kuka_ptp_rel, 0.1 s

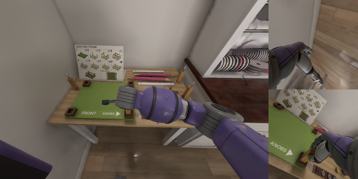R joints 84 7 -84 107 25 -95 80, 430 119 895, 0 1 -100, 98 19 0, 23, tips 15 25 125, 24 63 126, 6 63 125, -10 42 56. L joints 15 27 -95 33 96 -33 76, -195 246 483, -65 -65 -40, 31 -70 64, 96, tips 15 12 123, 21 -106 124, 4 -106 125, -13 -107 122. Torso joints 444. Base. Head 13 47. Camera 159 18 1327, 66 15 -73, 22 -97 0

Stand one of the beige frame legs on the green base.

R: PTP_REL {A1 -0.27, A2 -0.01, A3 -0.22, A4 -0.25, A5 -0.33, A6 0.31, A7 0.04}
R: GRIP(8.2)
